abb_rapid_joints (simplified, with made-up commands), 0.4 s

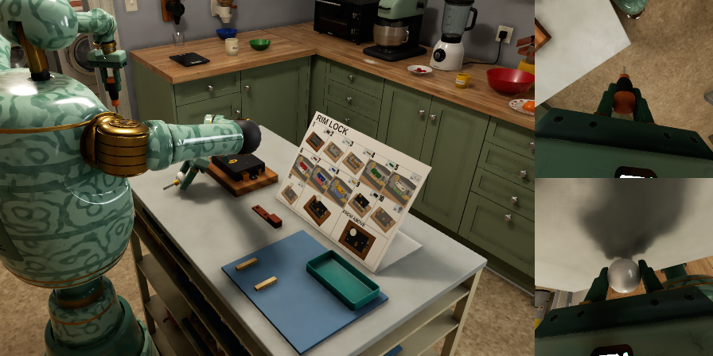R joints 82 19 -102 79 -87 83 -119, 408 -19 40, -44 34 -83, -57 -82 -3, 50. L joints -47 126 58 102 144 -104 -81, 454 313 274, 0 -1 -100, -43 90 0, 28. Torso joints 388. Base. Camera -457 -935 797, 71 48 -52, 56 -83 0
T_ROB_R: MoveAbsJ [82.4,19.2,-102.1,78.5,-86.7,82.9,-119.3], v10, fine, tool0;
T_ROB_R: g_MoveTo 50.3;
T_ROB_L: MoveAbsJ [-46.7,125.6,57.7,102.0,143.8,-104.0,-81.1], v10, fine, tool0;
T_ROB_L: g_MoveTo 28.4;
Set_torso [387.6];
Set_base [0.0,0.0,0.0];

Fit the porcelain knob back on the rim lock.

T_ROB_R: MoveAbsJ [93.2,21.8,-101.9,84.1,-95.5,78.6,-123.7], v300, fine, tool0;
T_ROB_R: g_MoveTo 40.6;
T_ROB_L: g_MoveTo 0.0;
